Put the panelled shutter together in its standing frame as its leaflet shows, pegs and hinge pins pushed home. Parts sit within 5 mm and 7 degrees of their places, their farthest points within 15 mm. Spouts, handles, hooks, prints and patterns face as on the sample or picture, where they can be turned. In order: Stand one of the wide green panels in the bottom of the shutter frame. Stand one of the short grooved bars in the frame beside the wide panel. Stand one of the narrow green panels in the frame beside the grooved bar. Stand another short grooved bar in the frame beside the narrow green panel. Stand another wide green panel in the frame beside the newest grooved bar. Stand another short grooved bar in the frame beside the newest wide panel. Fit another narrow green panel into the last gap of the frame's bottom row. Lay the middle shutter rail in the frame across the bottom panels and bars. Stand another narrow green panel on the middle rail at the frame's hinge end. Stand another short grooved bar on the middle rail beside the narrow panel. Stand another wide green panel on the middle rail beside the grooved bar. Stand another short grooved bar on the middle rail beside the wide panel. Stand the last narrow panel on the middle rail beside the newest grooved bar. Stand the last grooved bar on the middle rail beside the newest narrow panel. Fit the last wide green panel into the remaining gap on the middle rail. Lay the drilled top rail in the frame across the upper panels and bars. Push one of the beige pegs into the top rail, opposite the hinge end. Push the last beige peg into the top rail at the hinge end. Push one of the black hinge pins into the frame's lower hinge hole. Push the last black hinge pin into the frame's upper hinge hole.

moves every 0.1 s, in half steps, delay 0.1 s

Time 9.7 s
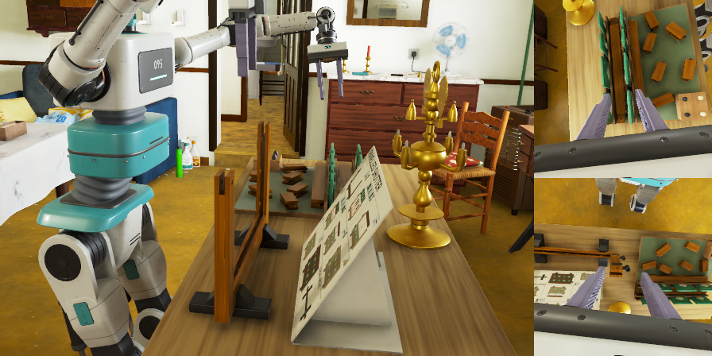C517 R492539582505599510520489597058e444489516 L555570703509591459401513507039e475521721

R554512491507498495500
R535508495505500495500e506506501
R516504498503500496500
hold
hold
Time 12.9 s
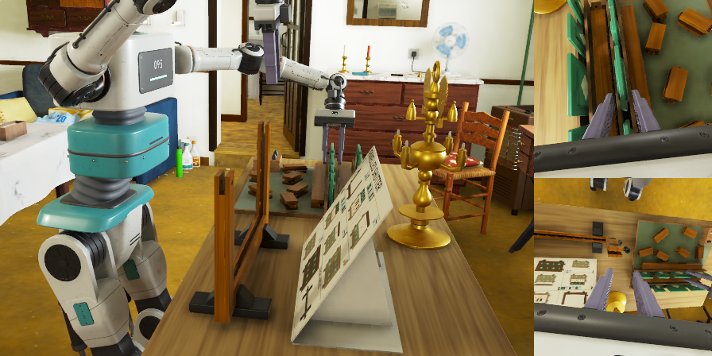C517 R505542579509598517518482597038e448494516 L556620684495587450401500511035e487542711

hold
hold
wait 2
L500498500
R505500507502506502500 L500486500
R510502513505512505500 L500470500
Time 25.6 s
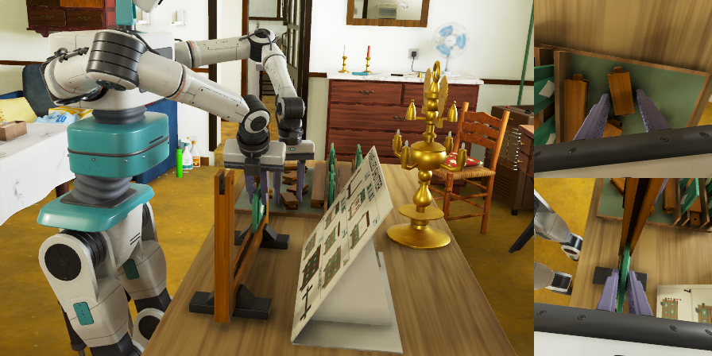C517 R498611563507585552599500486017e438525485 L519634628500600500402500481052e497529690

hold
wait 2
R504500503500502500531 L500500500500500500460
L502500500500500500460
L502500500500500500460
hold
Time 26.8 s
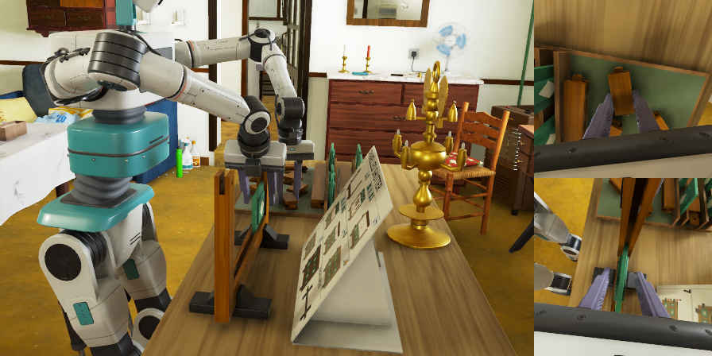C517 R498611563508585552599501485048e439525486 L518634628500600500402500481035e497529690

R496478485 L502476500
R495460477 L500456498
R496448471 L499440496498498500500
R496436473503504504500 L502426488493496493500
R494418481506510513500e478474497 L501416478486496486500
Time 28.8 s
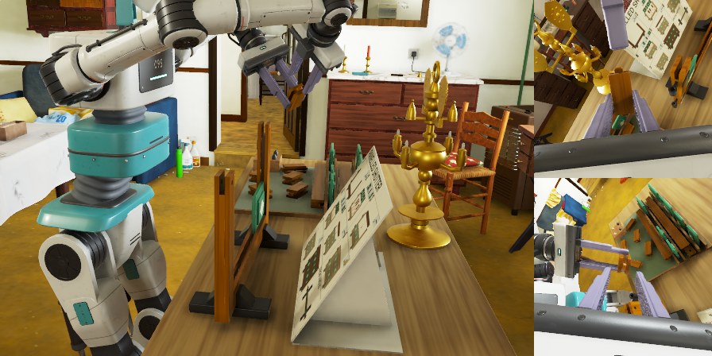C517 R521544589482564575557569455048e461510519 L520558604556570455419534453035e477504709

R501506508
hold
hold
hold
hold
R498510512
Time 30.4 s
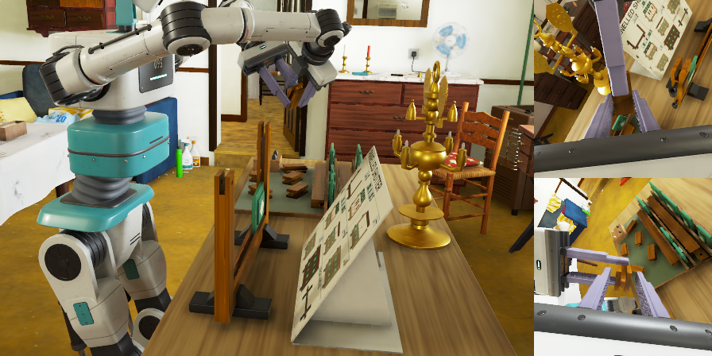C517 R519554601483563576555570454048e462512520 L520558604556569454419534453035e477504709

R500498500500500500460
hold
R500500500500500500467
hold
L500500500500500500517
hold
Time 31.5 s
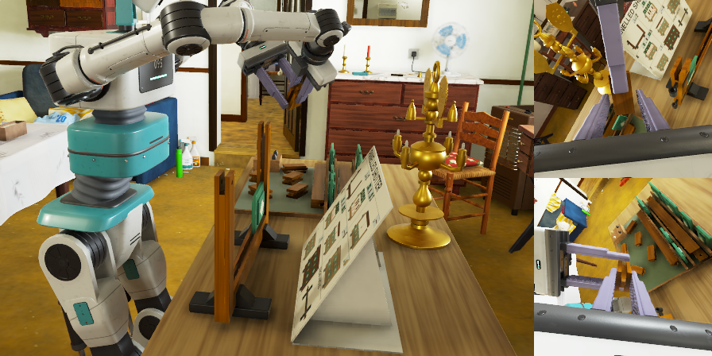C517 R519554601483563576556569454024e462512519 L520558604556569454419534453052e477504710

L474470525
R498500500498500500500 L474470531502502502500
R483500492496496497500 L485494538503506506500
R464500481493492495500e477474479 L502520547507512509484
R440498466487488492500 L519548557510518513500
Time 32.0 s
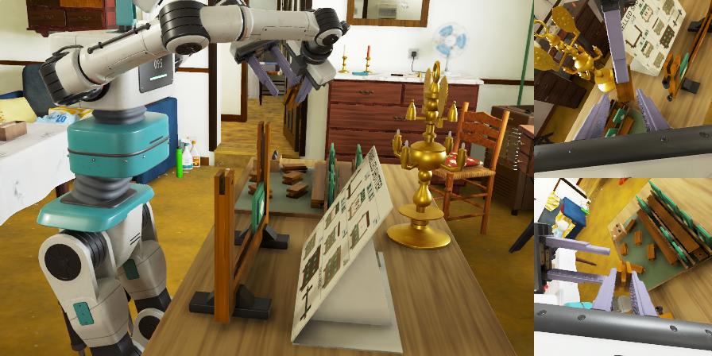C517 R518554601483564575557568454024e461511518 L514552611554571454417533455052e471506717

R420496453481484489500 L530566563510522515500
R408496447480482487500 L541574556512524518500
R402498445478480487500 L551578543514524518500e510526503
R405502441476478487500 L558580532514524516500
R411508438476478487500e436466467 L563578525512524516500
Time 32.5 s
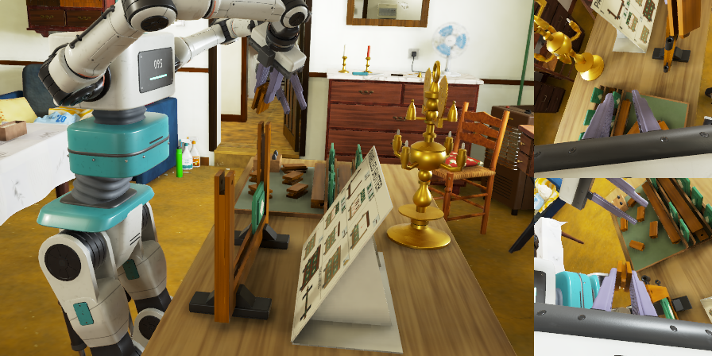C517 R496553588482578561571553453024e446500506 L523570626532582453406523476036e469520726

R426524436476476487500e443476472 L564578523512524516500
R446542432476476487500e459490476 L564578523514522514500
R475564432476478487500e478502481 L566576523514522514500
R497580433476478487500e494508487 L564574523512522516500
R511590435476478487500e505514493 L556570520510520513500
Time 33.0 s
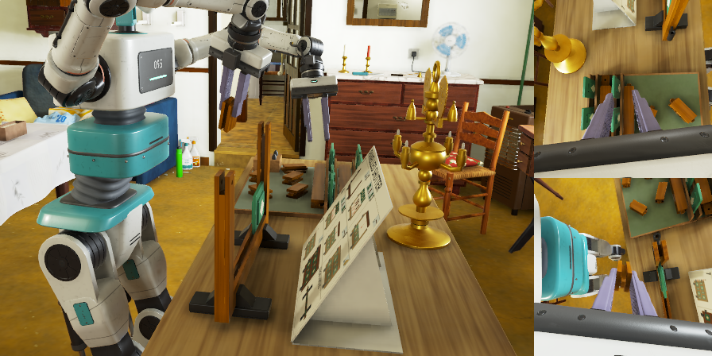C517 R480562571484591538586532460024e433495497 L540591633507591458400508500036e482524714

R518592438478480485500e511516495 L543562512507514509500
R522592438478482485500e513516496 L524546503504508503500
R522590438478482485500e515526490 L509532495
R520590440478480485500e520536488 L503516496502500498500
R524588441480480487500e520544485
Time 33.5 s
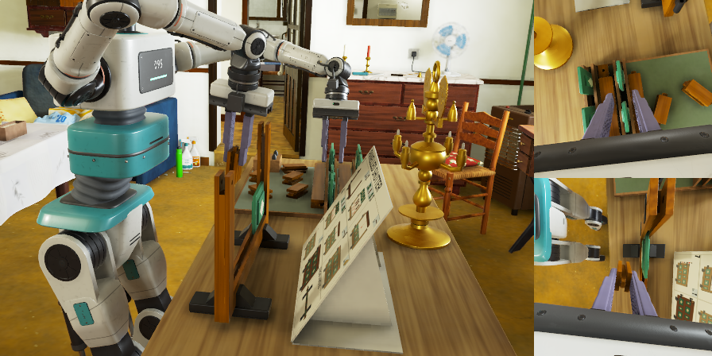C517 R484588553492599515596512473024e436501495 L549606635495593463401500512036e492530702

R529576451483486490500e522544489 L502500500
R533560466487490490500e523534497
R531540482e521518507 L500500500
R527522494e519510511
R516508498e511508506
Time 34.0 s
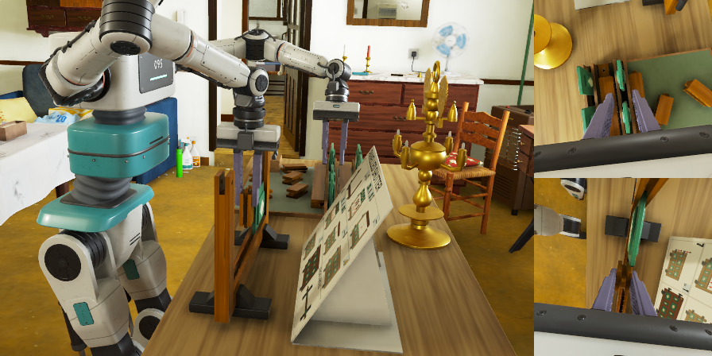C517 R492607542500600501599501485024e442510494 L550607635495593464401500512036e492531702

hold
hold
hold
hold
R500500500
R500502502498500500500 L501508496
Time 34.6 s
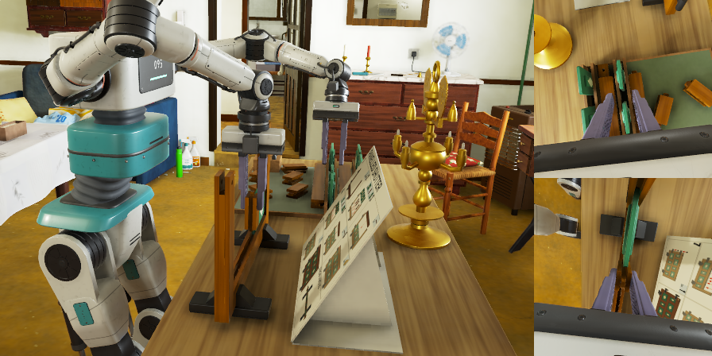C517 R494608542500600501599500484024e443511494 L550607635495593463401500512036e492530702

R501506504496498499500 L502522488
R503508510 L500538482
R504508515 L499550480
R502508516 L498546482
R500512512 L498534488
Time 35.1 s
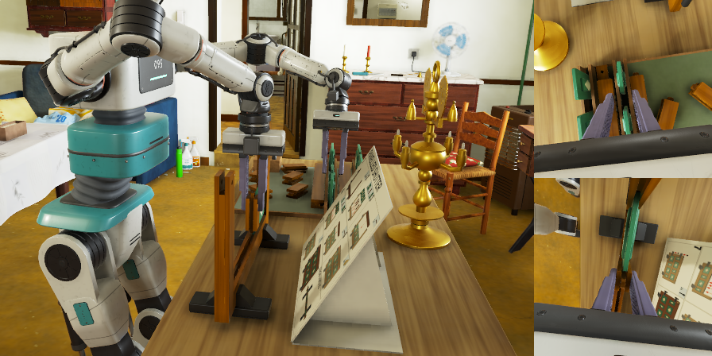C517 R495609544500600499599500485024e446511496 L550615631495593463401500512036e494534699

R499516506 L499520492
R500518502
R496520501e503522492
R494520501e502526488 L500500500
R494522501e503520492
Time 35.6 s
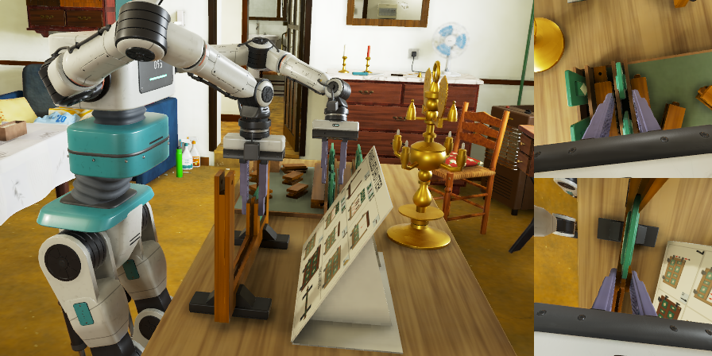C517 R495612545501600499599499485024e447514497 L549620629495593463401500512036e495536697

hold
hold
hold
hold
R496512499
R498502500500500502523 L502500500500500500464
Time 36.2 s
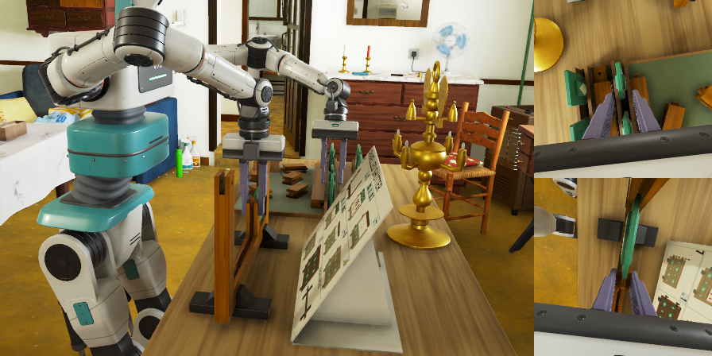C517 R495612545501600499599499485024e447515496 L549620629496593463401500512036e495536697

R498500500
hold
hold
hold
hold
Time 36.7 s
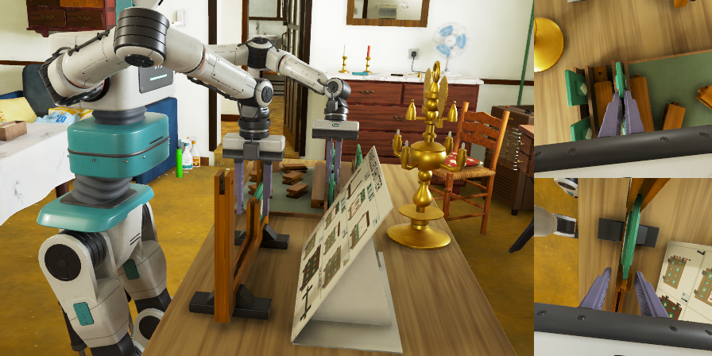C517 R495612545500600499599500485047e447515496 L549620629496593463401500512007e495536698

R502496500 L500498500
R502484500 L500486500
R502470500 L500472500
R502454500 L500458500
R504440503504500499500 L500448500
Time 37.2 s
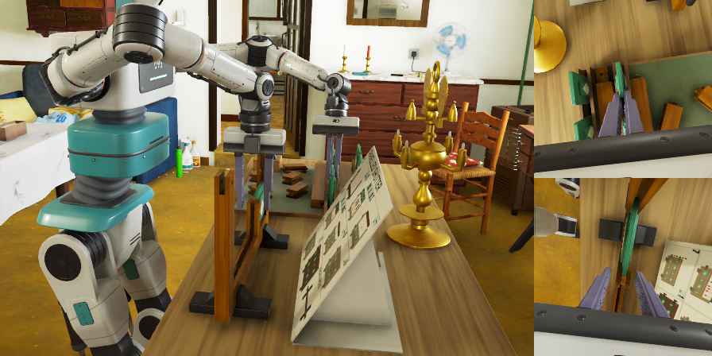C517 R495608545500600499599500485047e446514496 L549615629496593464401500512006e494535698

R517430512512498498500 L498440498
R532426520521496497491 L495438491
R543422526527494496500e489496492 L488448472498500500500
R551420529531494494500e495500495 L476460450496500499500
R554424531533494494500e502508500 L465468429494498499500e504474486
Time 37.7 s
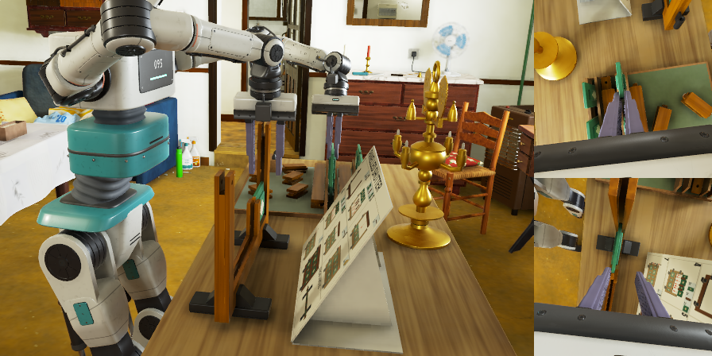C517 R503587550503599516599499489047e442511493 L547600625496593463401500512006e493528699

R558430534533494494500 L459470414492498499500
R564440537531496494500 L456472407492498499500
R566450537529496494500 L456470407492498499500
R554466531523496493500 L456470407492496499500
R541482526517498494500 L456470407492496499500e505474462
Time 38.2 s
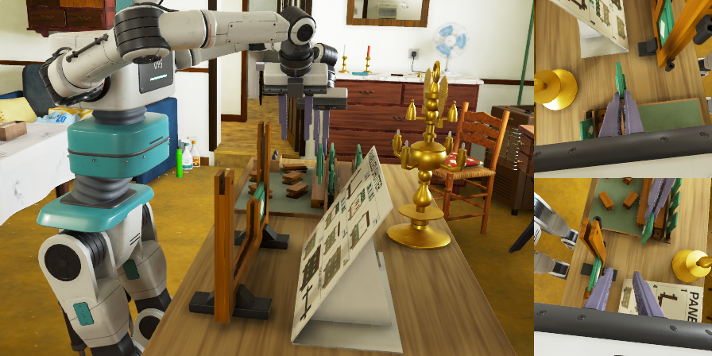C517 R519570560506589544600497493038e447514496 L536592601498590457400503509006e495522693

R524500519510498497500 L457472414492498499500
R510512515 L464476425492498499500
R503512508 L475482446494498499500
L482488465
L492494483498500500500
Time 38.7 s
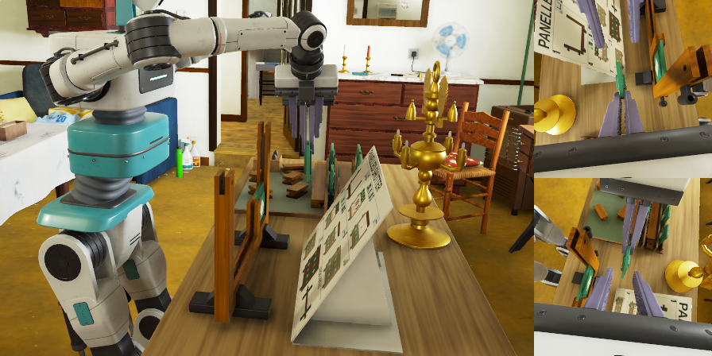C517 R524571564507586550600496494038e451517499 L527586581500588452400504507006e496517682

L499498496
hold
hold
R503512506
R504524515
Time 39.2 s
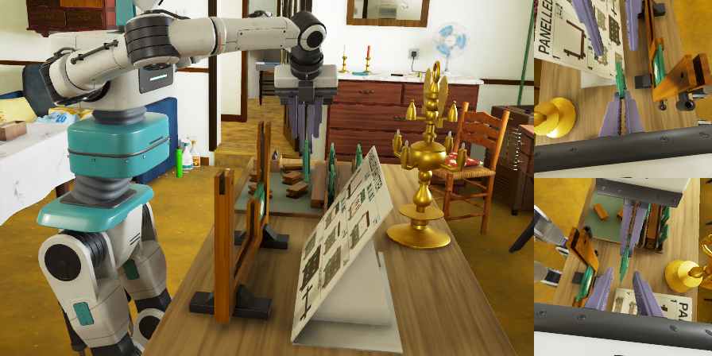C517 R524571564507586550600495494038e451517499 L526585580500587451400504507006e496517681

R505534521
R507536523502502500500
R507538523
R505538521
R504532519
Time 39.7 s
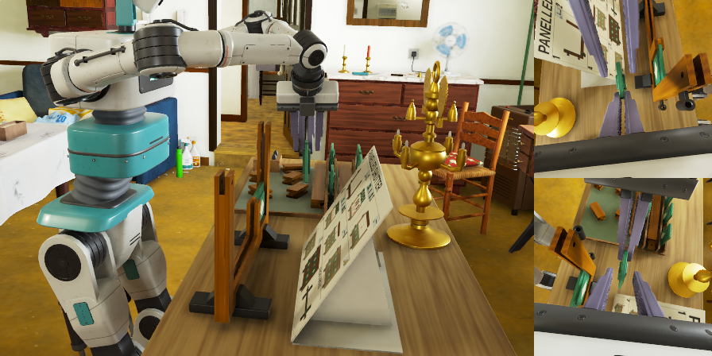C517 R525580570507586551600496493038e454521500 L526585580500587452400504507006e496517681

R504524517e507500509
R503512508e501498504
hold
hold
R500500500500500500462
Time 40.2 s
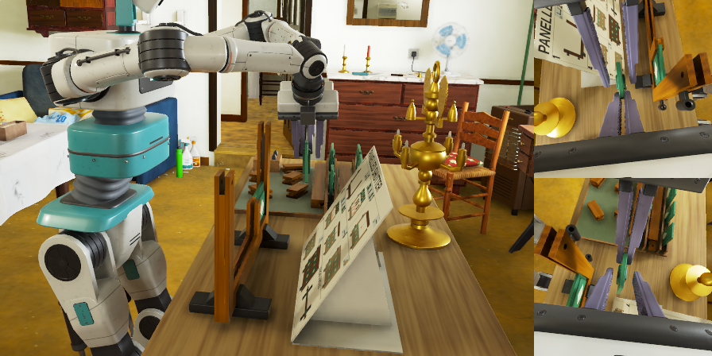C517 R526585572507586551600496493038e455522502 L526585580500587451400504507006e496517681

hold
hold
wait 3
L498500500500500500529
hold
hold
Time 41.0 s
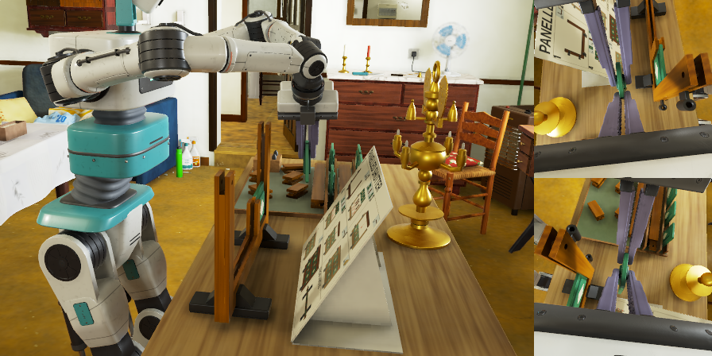C517 R526585572507586551600496493016e455523502 L526585580501587451400504506006e496517681

hold
hold
hold
L500498502
L501484510
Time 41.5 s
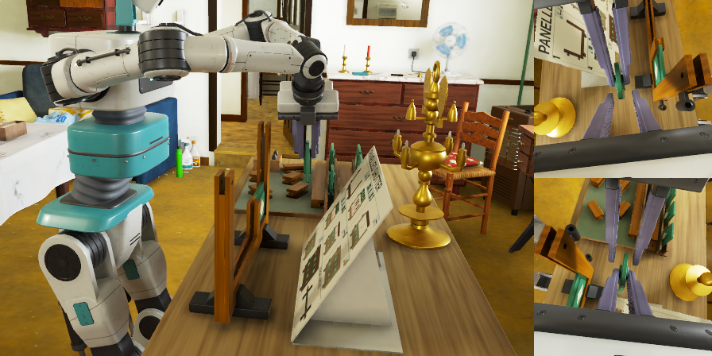C517 R526585572507586551600496493016e455523502 L526585580501587451400504506035e496517681

R496500497 L502468518500500500516
R488498486 L500462530502502500500
R478494471502502500500 L499468540504504499500
R460488448504502501500 L499498556508508497500
R447486430504502501500 L498532572517514496500e492504531
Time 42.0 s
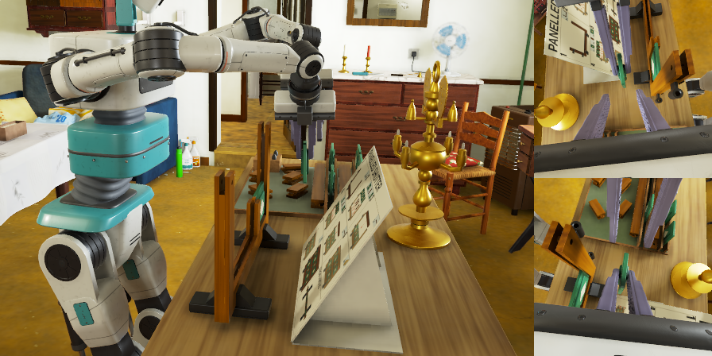C517 R523584569508586551600496492016e452522498 L526578587501588453400505508051e494514687

R440484421504502503500 L499554587521518497500e492506529
R438484419506502503500 L498560593523520497500e492510531
R436484421506502503500 L499562599523520495500e492514533
R436484421504502503500 L499562599523520495500e490512533
R436488419504502503500 L499562599525522495500
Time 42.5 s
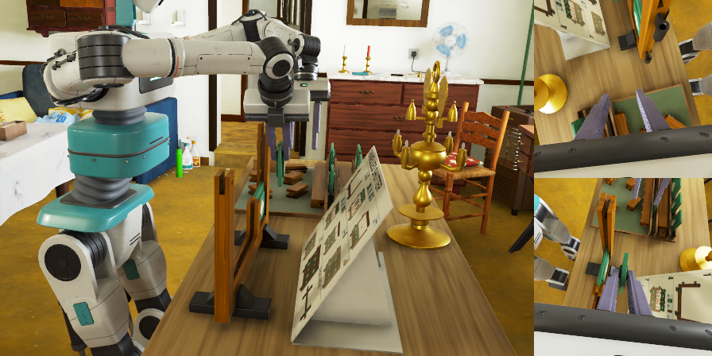C517 R507580548509583555599496489016e432524482 L525591610498595469403506525051e491517696

R440496423506502503500 L501562599525522495500
R452518437506502503500 L501562599525520495500
R466544455506502503500 L501560597523518495500
R481574475504502503500e475524491 L501558585521516495500
R493592493504504503500e491524495 L501554567517514496500
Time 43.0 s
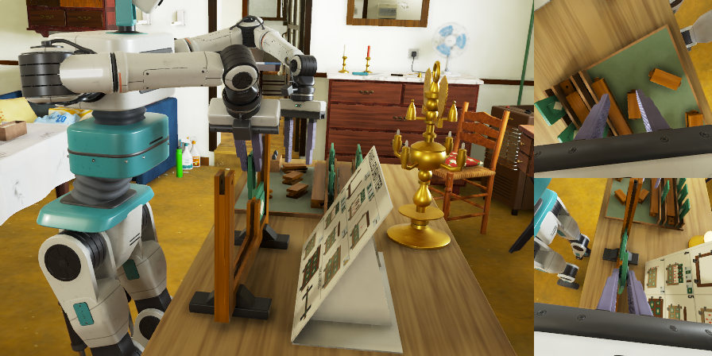C517 R493583530509580559599499487016e414531474 L525608638498600491410502544051e488521705

R499590504e504522499 L501544538510508497500
R503576510502502500500e510516501 L500536514
R502554512 L500520502
R502532512 L500504500
R501514508 L500498500500500500500
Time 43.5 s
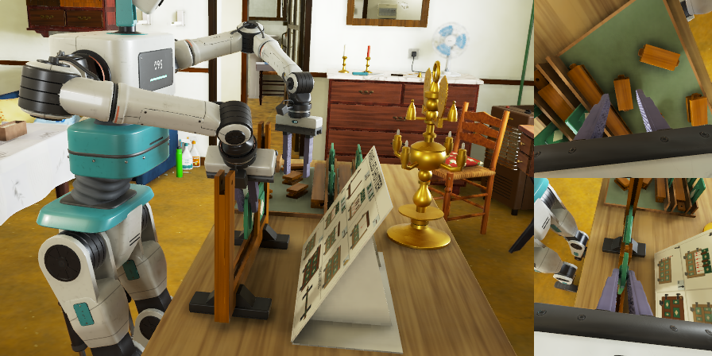C517 R493604530509579561599500485016e414536473 L525619647500600500414500550051e488525707

hold
hold
hold
R502508498 L500512500
R503514496500500498500 L498526500
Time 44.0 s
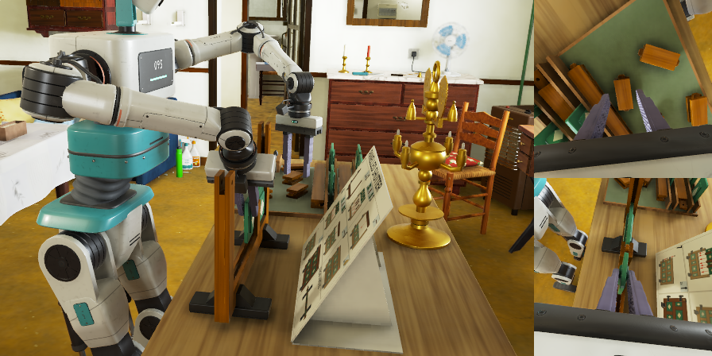C517 R493606531510579560599500484016e415536473 L525619647500600500414500550051e488525707

R502518498 L498540498500502500500
R500516500 L500546498
R501514506500500500500 L500544500
R504508513 L498538500e506526497
R504502517 L498530500e504526501
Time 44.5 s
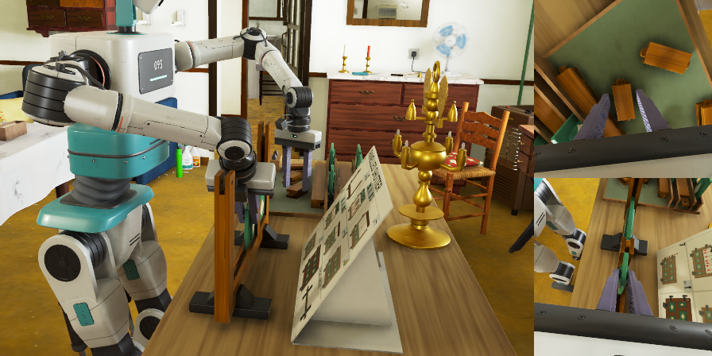C517 R493610532510579561599500485016e416538473 L525630647500600500414500551051e490529705

R504502515 L500522500e502522502
R503504508 L502510500e502512498
R502506502 Le500502500
hold
hold
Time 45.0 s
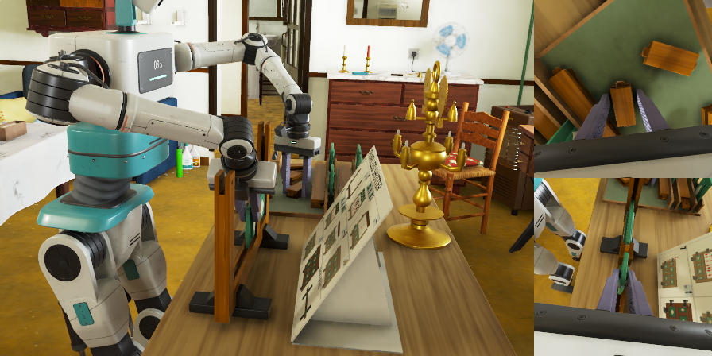C517 R493610534509579561599500485016e417537474 L525634647500600500414500551051e491534705

hold
R502504500
R502500500
R502500500500500498531 L500500500502500500460
L500500500502500500460
L500500500500500500460
L500500500500500500460
L500500500500500500490
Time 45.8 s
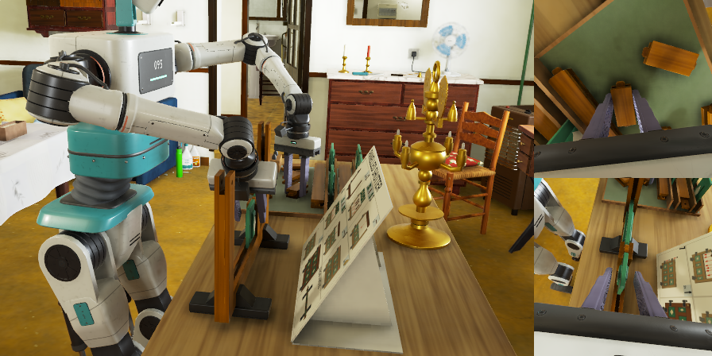C517 R494611534510579561599499485047e417538474 L525634647500600501414500551035e491533705

L500500500500500500490
R499494494 L500492500500500500490
R496480483 L500476500
R496466473 L501458496498498500500
R494458467 L501444492
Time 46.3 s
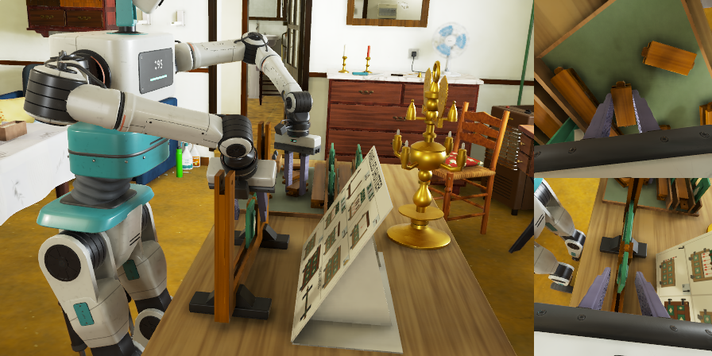C517 R493609533510579561599499485047e416537473 L525632647500600501414500551035e490532705

R498454471502500502500 L501436478492494497500
R505452480503502504500 L502434454487486490500
R516450502505508511500 L504434438481482487500
R531446528508512517500 L506432428478480487500
R542442550511514522500 L508432424476478487500
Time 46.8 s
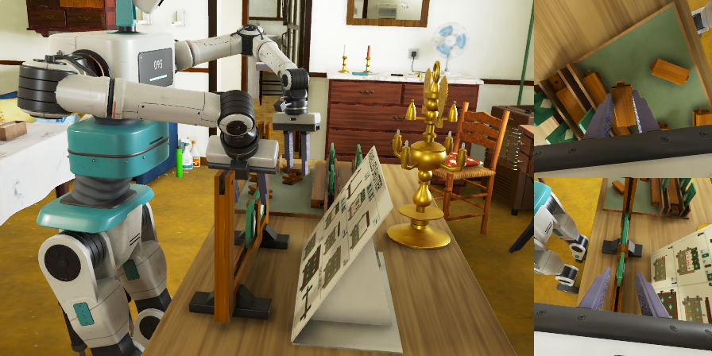C517 R494596527509578562598503482047e415535473 L526615638507599491410510543035e488527708

R549438559513518524500e565470527 L508434424476478487500e499474492
R550434561515520526500 L506432424476478485500
R551434559515520526500 L506430426478478485500
R551434559515518524500 L508428426478478485500
R552434561515518524500 L508430426476478487500
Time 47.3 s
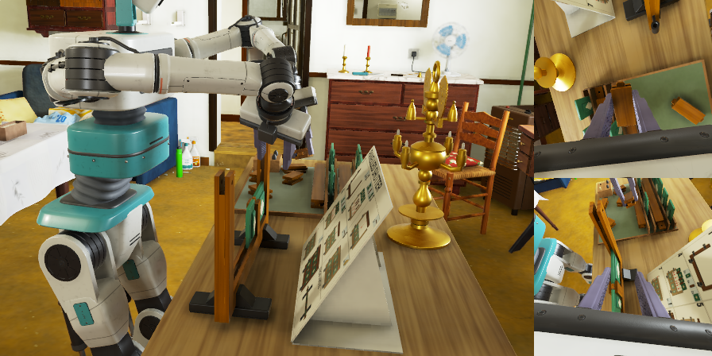C517 R507578543502571571590529468047e432528481 L528595617525593473406530518035e488520705

R552436561515520526500 L506430426476478487500
R553434559515520526500 L508428428476478485500
R553434559513518524500 L508428428476478485500e505466462
R551436559513518524500 L506428428476480485500e504464456
R545444552513518520500 L507432432478480485500
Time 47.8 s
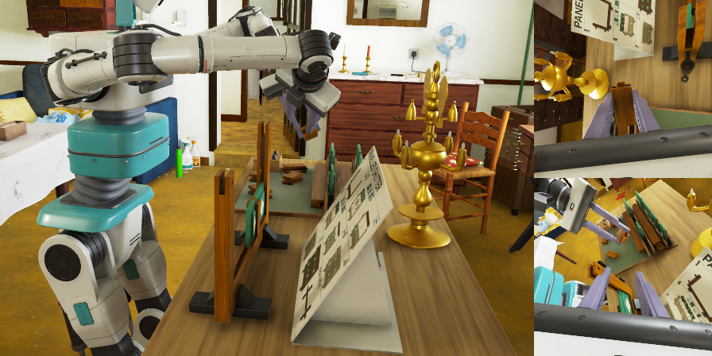C517 R521560559499561579573555459047e448523494 L530576597544581461411544490035e489512697

R537458543510514515500 L506438438480480487500
R526476536507510511500 L505450450483484490500
R512496530 L504466468489490492500
R505506521502502500500e503496504 L504480482493494495500
hold
